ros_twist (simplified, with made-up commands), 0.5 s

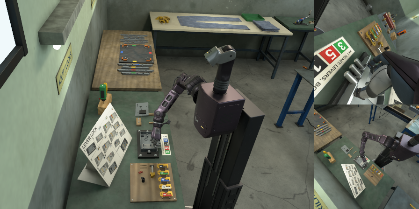R 204 -330 27, 22 -7 -97, 26 97 -1, 36, tips 13 6 105, 12 73 105, 5 37 53, -9 35 47, -18 35 43. Base. Camera 721 871 1270, -32 -75 -58, -94 34 7

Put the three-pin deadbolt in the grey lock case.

twist: {linear: {x: -0.002, y: -0.001, z: 0.007}, angular: {x: 0.00, y: 0.00, z: 0.00}}
gripper: {position: 0.044}
thumb: {thumb_x: -0.002, thumb_y: -0.049, thumb_z: 0.004}
index: {index_x: -0.003, index_y: 0.049, index_z: 0.003}
middle: {middle_x: 0.000, middle_y: 0.000, middle_z: 0.000}
ring: {ring_x: 0.000, ring_y: -0.002, ring_z: 0.000}
little: {little_x: 0.000, little_y: 0.000, little_z: 0.000}
cmd_vel: {linear: {x: 0.000, y: 0.000}, angular: {z: 0.000}}
